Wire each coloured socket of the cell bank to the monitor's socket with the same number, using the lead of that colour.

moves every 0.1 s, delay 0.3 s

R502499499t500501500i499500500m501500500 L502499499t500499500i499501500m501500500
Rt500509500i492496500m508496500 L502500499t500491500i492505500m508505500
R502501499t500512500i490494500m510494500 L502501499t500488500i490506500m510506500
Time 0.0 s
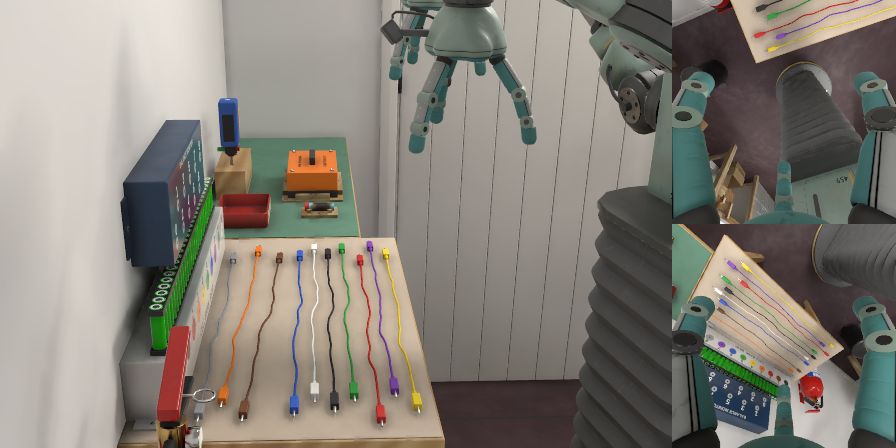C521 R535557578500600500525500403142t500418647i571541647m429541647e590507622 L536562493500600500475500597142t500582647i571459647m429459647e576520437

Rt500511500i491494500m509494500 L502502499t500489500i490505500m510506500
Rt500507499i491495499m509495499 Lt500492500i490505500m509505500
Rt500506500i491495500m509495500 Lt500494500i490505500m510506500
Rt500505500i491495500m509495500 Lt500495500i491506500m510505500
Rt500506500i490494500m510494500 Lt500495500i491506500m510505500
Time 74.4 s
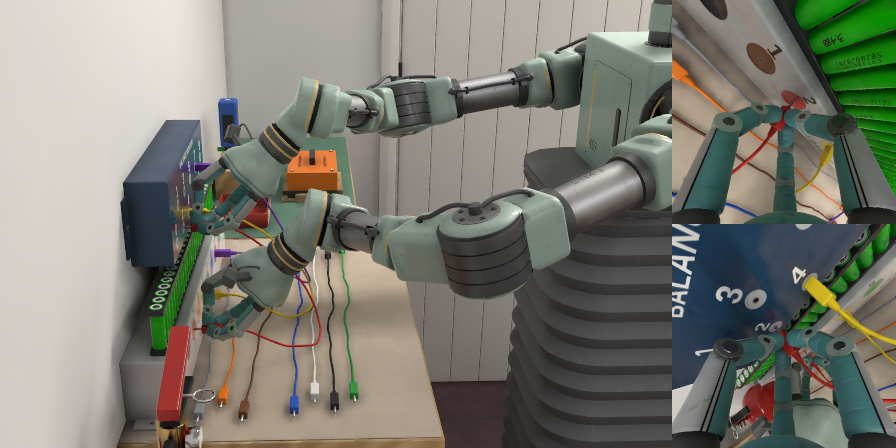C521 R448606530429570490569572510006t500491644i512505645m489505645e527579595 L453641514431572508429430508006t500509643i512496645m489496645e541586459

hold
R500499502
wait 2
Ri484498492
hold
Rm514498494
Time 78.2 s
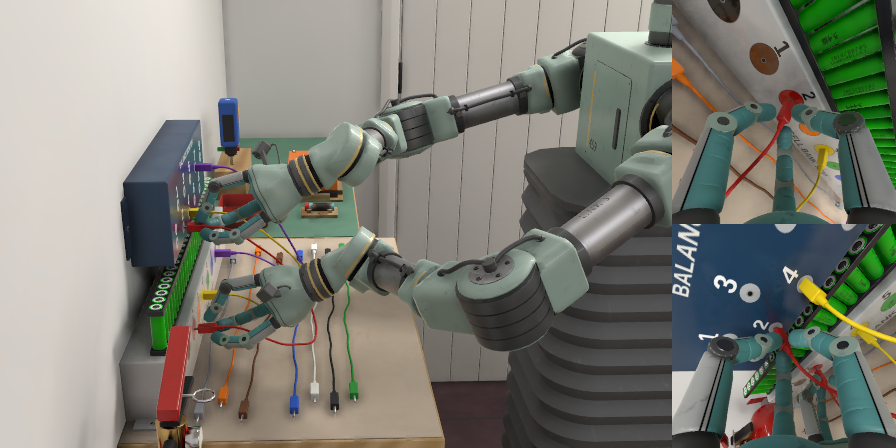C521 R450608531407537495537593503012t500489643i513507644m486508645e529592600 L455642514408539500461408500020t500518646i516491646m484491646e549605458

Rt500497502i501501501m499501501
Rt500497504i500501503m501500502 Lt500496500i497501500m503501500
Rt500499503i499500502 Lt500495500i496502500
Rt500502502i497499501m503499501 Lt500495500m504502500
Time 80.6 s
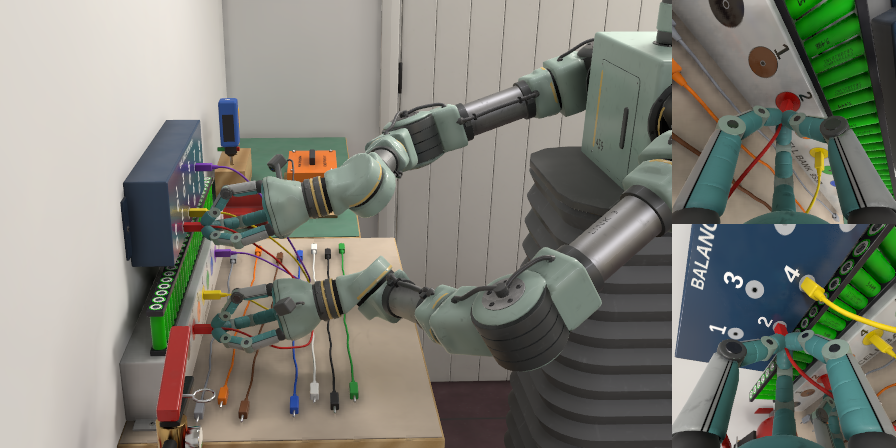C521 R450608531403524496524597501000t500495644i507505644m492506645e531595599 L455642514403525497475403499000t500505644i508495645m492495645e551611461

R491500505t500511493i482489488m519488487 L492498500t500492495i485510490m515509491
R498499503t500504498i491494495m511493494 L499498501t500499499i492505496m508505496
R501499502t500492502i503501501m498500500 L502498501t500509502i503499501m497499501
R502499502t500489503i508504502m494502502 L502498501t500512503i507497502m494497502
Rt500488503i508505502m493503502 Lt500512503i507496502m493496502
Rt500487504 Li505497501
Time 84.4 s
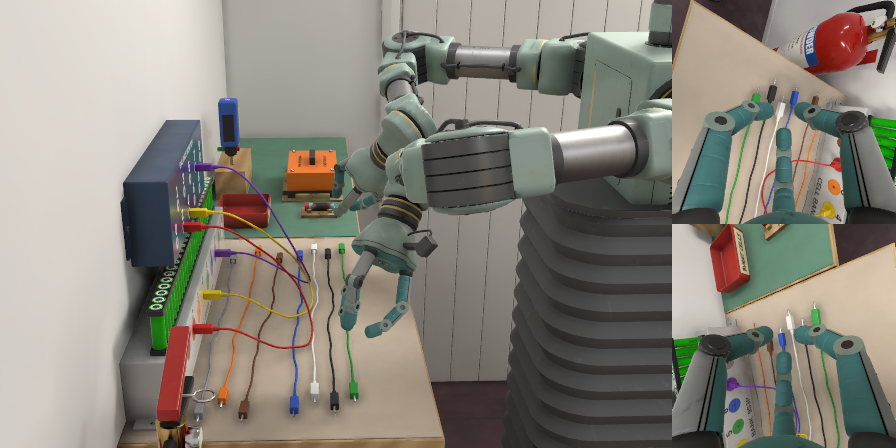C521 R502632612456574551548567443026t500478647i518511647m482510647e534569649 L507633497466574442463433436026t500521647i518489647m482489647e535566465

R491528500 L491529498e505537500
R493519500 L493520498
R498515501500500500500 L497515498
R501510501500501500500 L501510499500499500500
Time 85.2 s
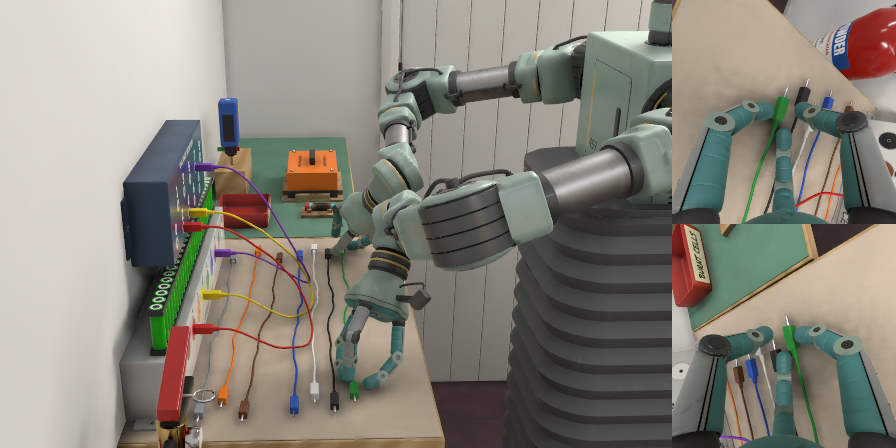C521 R500652615460574554545567441026t500478647i518511647m482510647e537585649 L504652495470574441465433434026t500521647i518489647m482489647e536583466

R508499499500505500500i501501500e498501496 L506499500500499500500
R509499500500505500500m500502500 L505499500501498500500i501499500
R508499500500505500500 L505499500
R508499499500505500500m499503500 L505499500m499498500
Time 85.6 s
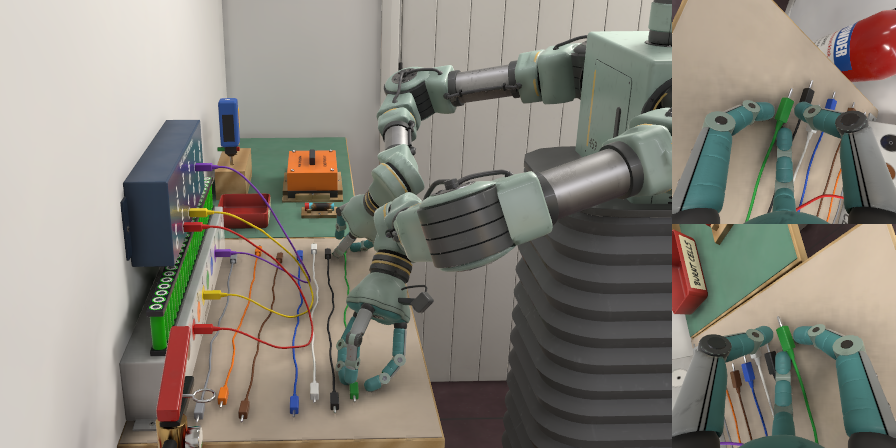C521 R502652615463574556542567439025t500478646i518510646m482509647e536584648 L505652495469574440466433434026t500521647i518490646m482490647e536583466

R505498499500505500500i502501501 L505498500500499500500
R501498499 Li502499501
R497498499i502502501m500503500
L501498500i500499500m500499500
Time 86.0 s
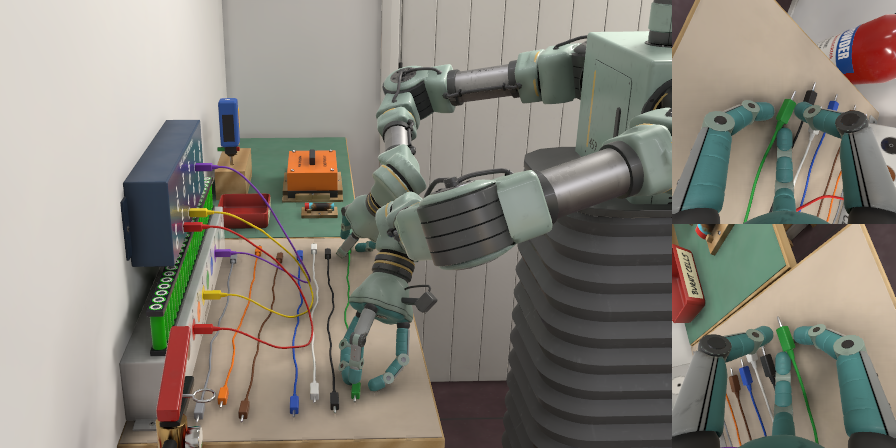C521 R504652615466574558538567436026t500478646i518510646m481510646e535584646 L507652496470575440467434433026t500521647i518490646m481490646e536582466

R498498500
Rm499501501 Lm501499500
Ri500501500 Lm501500500
Ri499501500
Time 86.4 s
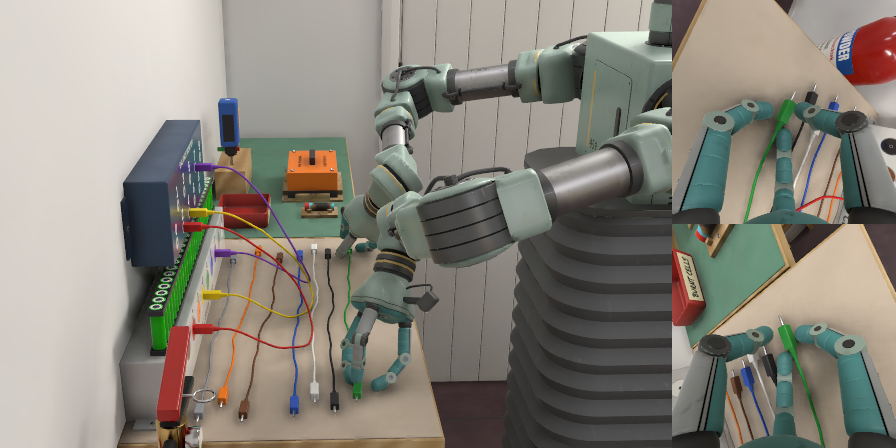C521 R504652615467574558537567436028t500478646i520511647m482512646e535583645 L507652496471575440467433433027t500521647i518489646m481489646e536582467

R501499500 Li500501500
R501499500500501500500 L501499500500499500500
R501499500500502500500i499500500m498500501
R500499500500503500500 L500499500500498500500
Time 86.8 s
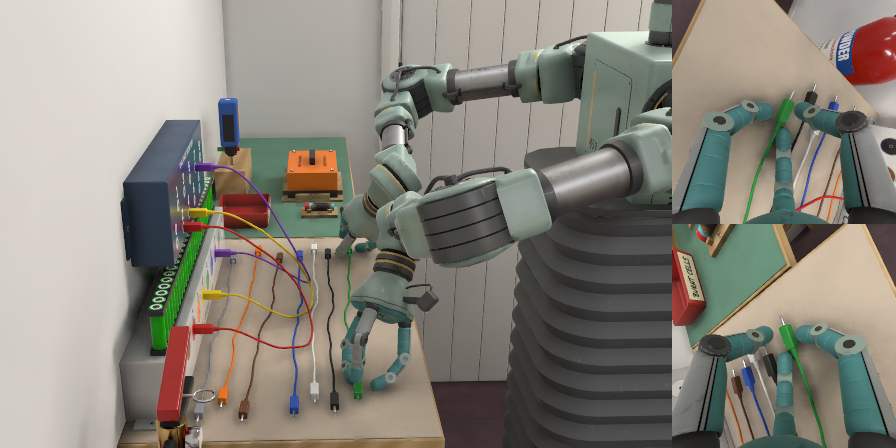C521 R503651615467574558537567436028t500478646i519511647m482512646e535583646 L507652496471575440467433433027t500521647i518489646m482489646e536582467

R500499500500504501500 L500498500500497500500
R500499500500505500500 L500498500500496500500
R501499500500505500500 L500498500500496500500
R501499500500505500500i500499500 L500499500500496500500
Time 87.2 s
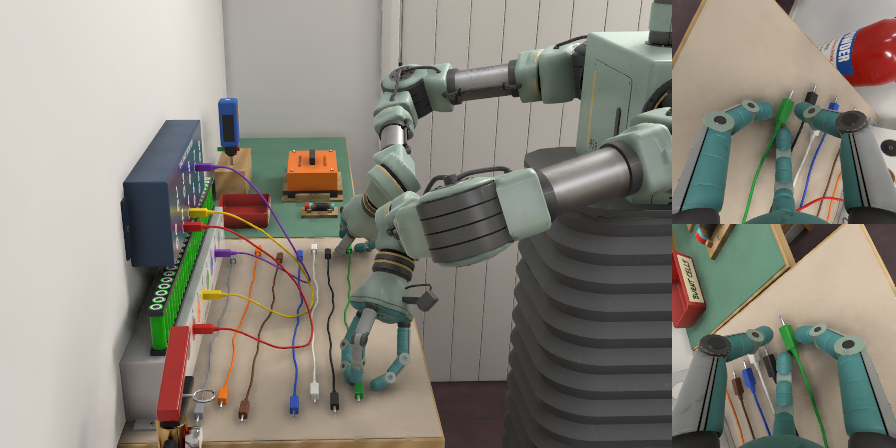C521 R503652615468574559535567435027t500478646i519511647m481511647e534583645 L507652496472575440469433432026t500521647i518490646m482489646e536581467

R501499500500505500500 L500498500500497500500
R500498500500505500500 L500498500500497500500
R500498501500505500500m500501500 L500498500500497500500
R500498501500505500500 L500499500500496500500
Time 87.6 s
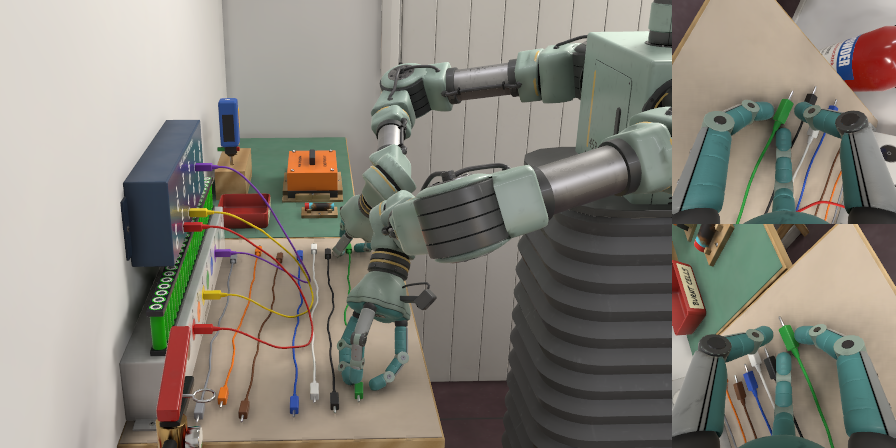C521 R503652615472574561532567433027t500478646i518510647m481510647e533582643 L506652495475575438472434431026t500521647i518490646m482489646e535581468

R501499500500505500500 L500499500500496500500
R501499500500505501500 L500498500500496500500
R501499499500505501500m501500500 L500498500500497500500
R501498500500505500500 L500498500500497500500
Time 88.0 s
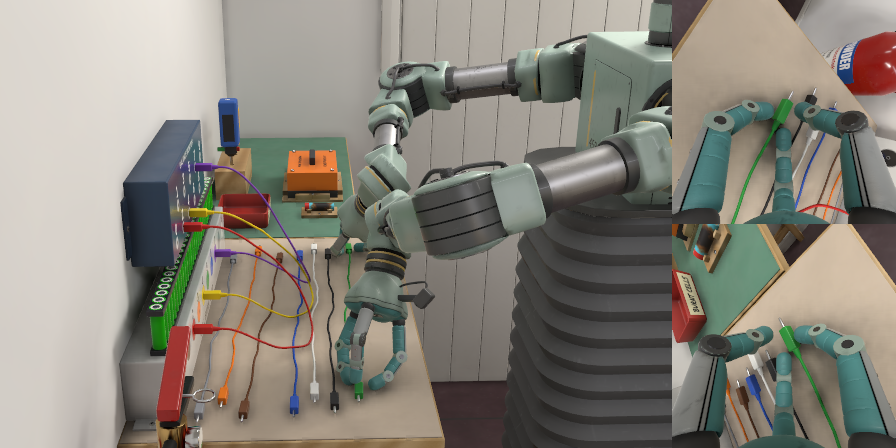C521 R503651616475574562528567431027t500478646i519510647m481511647e533581642 L506652495478575437474434430026t500521647i518490646m482489646e535580469

R501498499500504500500 L500498500500497500500
R501498500500504500500 L500498499500496500500
R501498500500505500500 L500498499500496501500
R501499503 L501499497
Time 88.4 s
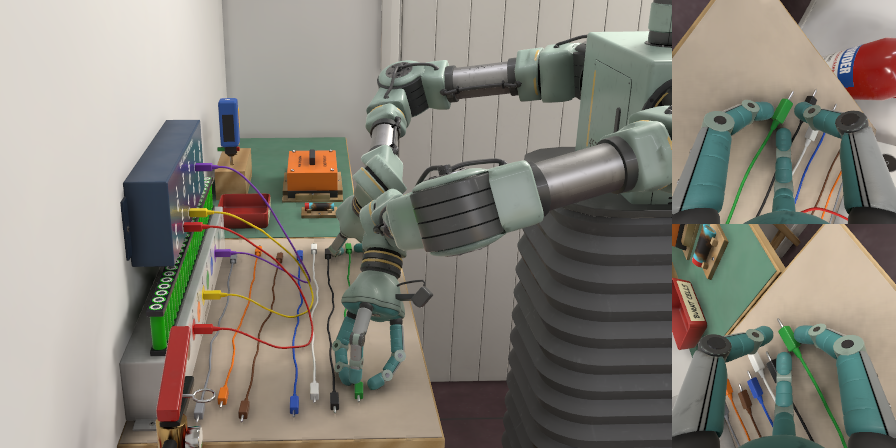C521 R503652616479574563524567430027t500478646i519510647m482511647e532580641 L506651495480575437477434429026t500521647i518490646m482489646e534580470

R501499506500503500500t500501500i498500500m501499500 L501500494500498500500t500498499i499500500m501501500
R502501507t500505500i496498500m504497500 L501502493t500494499i496502500m504503500
R502503505i496498500m504497500 L501503495t500495500
Rt500505500i496498500 L502503498i496502500m504502500
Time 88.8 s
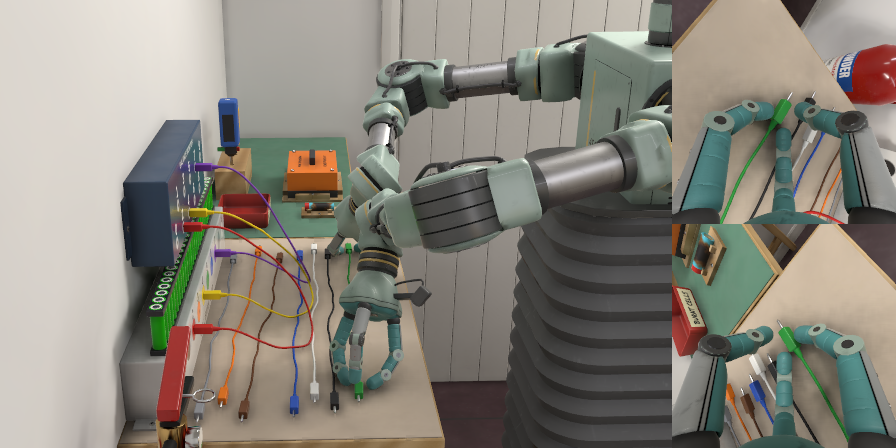C521 R503652616482574564520567429026t500479646i518510647m482511647e532580640 L505651495482575436480433428026t500521647i518490646m482489646e534579470

R501502500t500503499i495498498m504498498 Lt500498499i496502498m504502498
Rt500506497i491496496m509496496 Lt500494497i492504496m509504496
Rt500501501i501501501m500502501 Lt500491496i489506494m511506494
Rt500502501 Lt500493497i490505495m510505495
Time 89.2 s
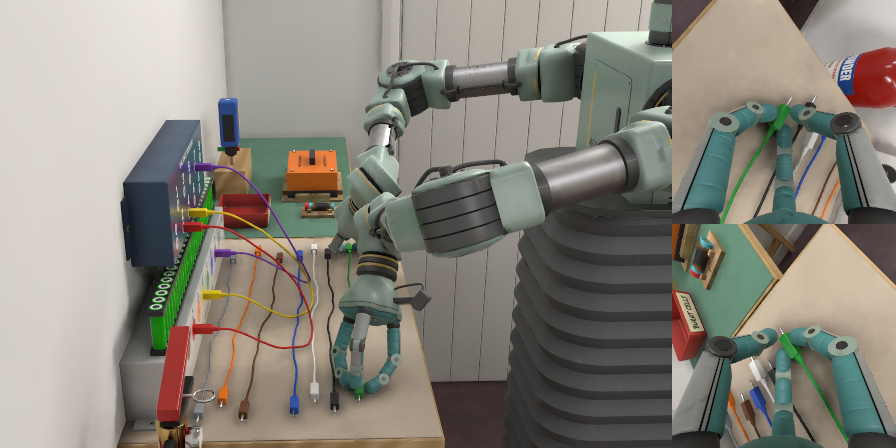C521 R503652618482574564520567428015t500485646i513507646m486507646e532580641 L506652493483575436480434428015t500516646i514493646m486493646e535580470

Rt500502501m498503501 Lt500495498i488504495m511505495
Rt500500499i499502500m500501500 L501498500m511504495
Rt500502498i495499498m505499498 Li488504494
Rt500506497i490496496m510496496 Lm512503494
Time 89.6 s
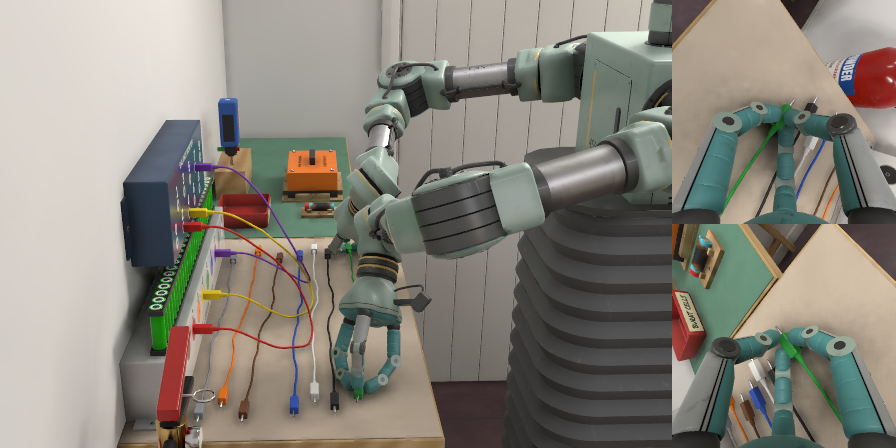C521 R503653617482574565520567428011t500488646i513506646m487506646e532580641 L506653493483575436480434428006t500508643i512496645m488496645e535580469

R501499500t500509496i487494493m513494493 Lt500499499i488503494
hold
Rt500504498m512495494
R501496500i487496493m512496494 L501496500
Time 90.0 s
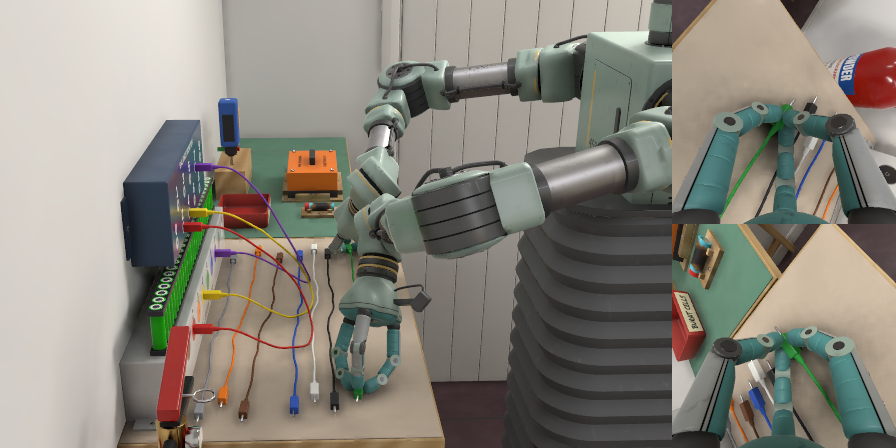C521 R503653617482574564520567428006t500492644i512504645m488504645e532581641 L506653493483575436480434428006t500508643i512496645m489496645e535580469

R501492499 L501492501
R501487497 L501488503t500499500
R502484494e497492495 L502484506e497492504
R502486493m513497493 L502487506m513502494
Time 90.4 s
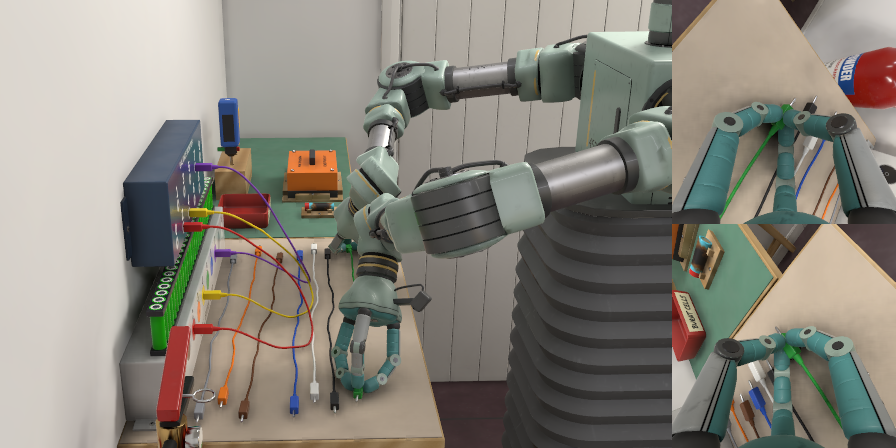C521 R503652617482574564520567428005t500493643i512504645m488504645e532580641 L505652493483575436480434428006t500508643i512496645m489496645e534580469

Ri487497493 L502491504
R501495498m513497494 Li487502494
hold
hold
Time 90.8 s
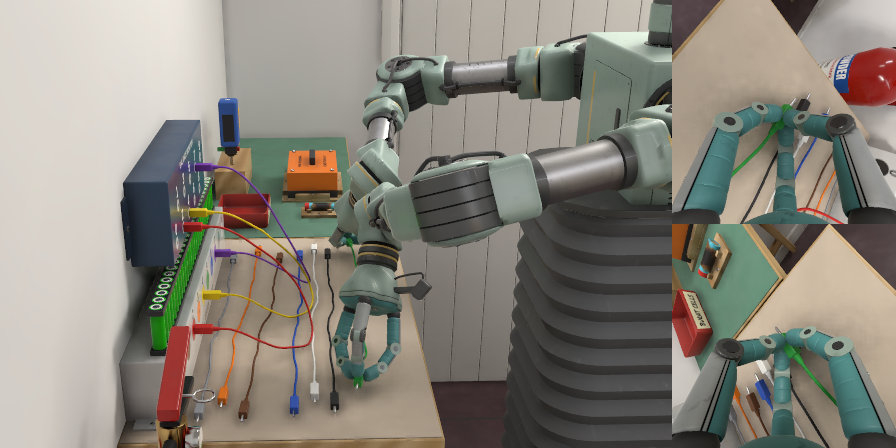C521 R503648616482574564520567428005t500493643i512504645m489504645e531577640 L506648495483575436480434428006t500508643i512497645m489496645e534577470

hold
hold
Ri486497493
R502498499
R502498498i486498493m514497493 Li486501493
Rt500502499
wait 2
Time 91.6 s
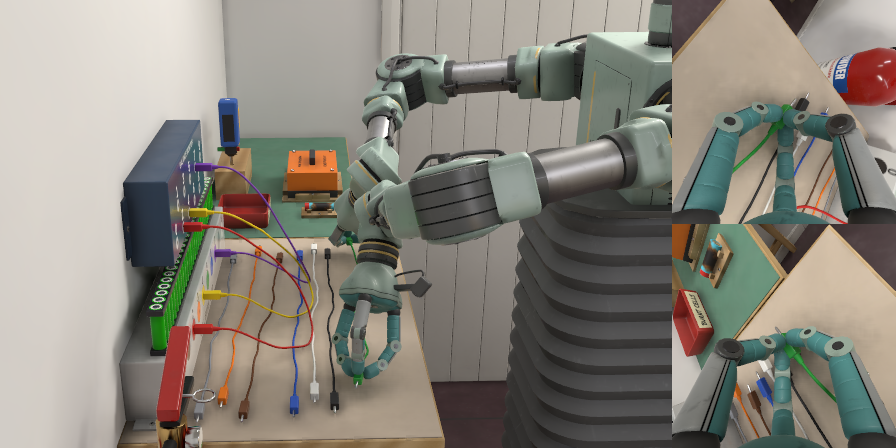C521 R503648616482574564520567428005t500493643i512504645m489504645e531577640 L506648495483575436480434428006t500508643i512497645m489496645e534576471

R501499500
Lm513503493
hold
hold
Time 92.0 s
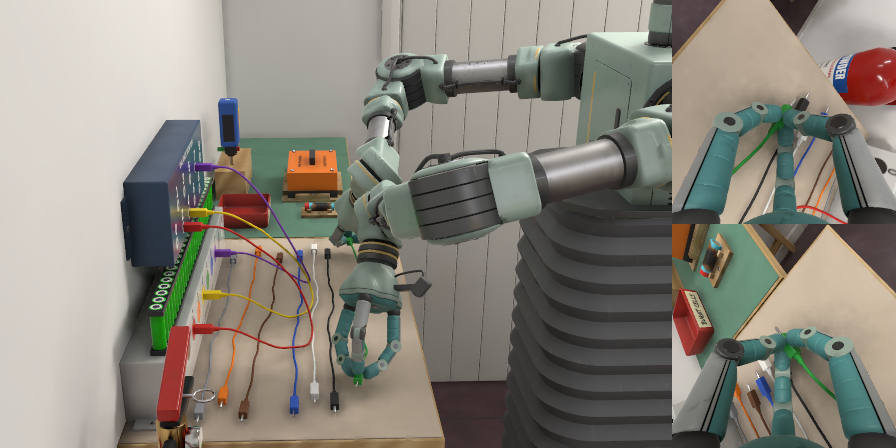C521 R503648615482574564520567428005t500493643i512504645m489505645e531576640 L506648495483575436480434428005t500508643i512496645m489496645e534576471

R501498500500498500500 L501497500500502501500i486501493
R501497499500495500500 L501496500500505501500
R502495499500491501500i485498493 L501495501500509501500t500500501
R502493498501488501500 L501494501499512500500
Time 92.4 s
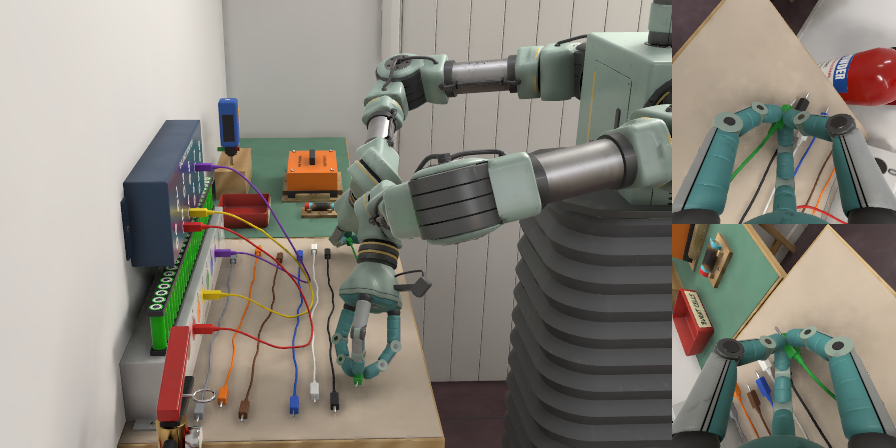C521 R503648615482574564520567428005t500493643i512504645m489505645e531577640 L506648495483575436480434428005t500508643i512496645m489496645e534576470

R502492497501483501500m515498493 L502492503499516500500i485501493
R501490494501480501500t500501499 L500488505499519501500
R499488490501477501500 L497482510500522501500t500500499
R496486485501476501500t500501500e506511510 L493474515500523501500
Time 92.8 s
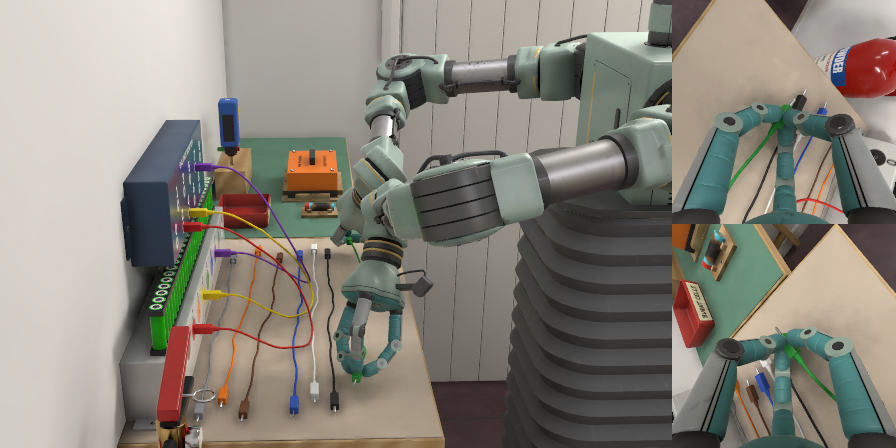C521 R503647615475574563527567431005t500493643i511505645m489505645e532577642 L505647495476574438473433431005t500508644i512496645m489496645e534577468

R492484478501476501500 L488465521499523501500e501494496
R489482473500476501500m515497492 L484457527499523501500e499491500
R487480470500476501500 L480451531499523501500e497487505
R486479468500476501500 L479447534500522501500t500500501e497487505
